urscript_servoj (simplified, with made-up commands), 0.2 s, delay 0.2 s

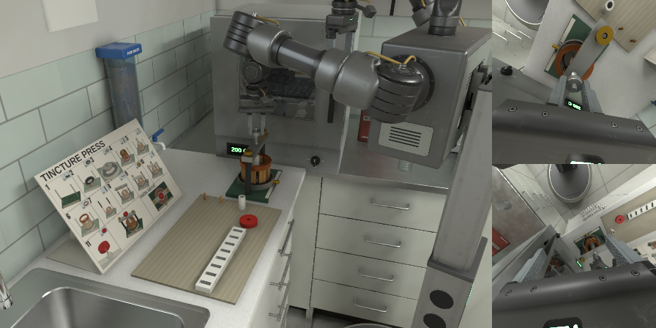R joints 140 7 -88 119 -67 47 -147, 316 -21 1386, 0 0 -100, 0 100 0, 110. L joints 104 5 -112 84 -70 16 119, 552 58 1122, 0 -1 -100, 77 64 -1, 28. Torso joints 909. Base. Camera -175 1093 1650, 53 -71 -46, -80 -60 0
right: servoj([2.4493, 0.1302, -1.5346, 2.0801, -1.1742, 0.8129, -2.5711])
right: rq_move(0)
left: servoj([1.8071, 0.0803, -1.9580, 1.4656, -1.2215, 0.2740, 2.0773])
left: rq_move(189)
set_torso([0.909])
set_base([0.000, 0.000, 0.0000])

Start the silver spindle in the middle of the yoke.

left: servoj([1.7749, 0.0758, -1.9687, 1.4536, -1.2062, 0.2475, 2.0720])
left: rq_move(210)
set_base([0.000, 0.000, 0.0002])
